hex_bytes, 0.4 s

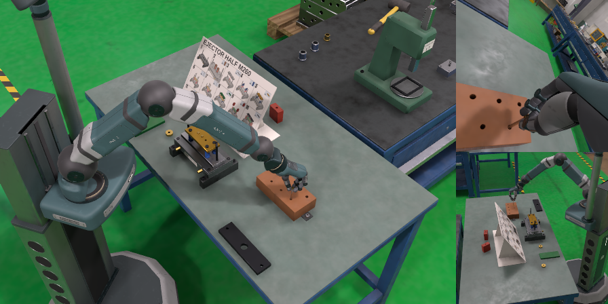R 203 1298 1078, 0 100 0, 100 0 7, 2, tips 15 38 125, 24 55 126, 7 56 126. Base. Camera 1411, 0 72 69, 100 1 0

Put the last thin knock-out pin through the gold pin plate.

8737B34E67FA7FF7D6FFF800800800800800800800800800800800800
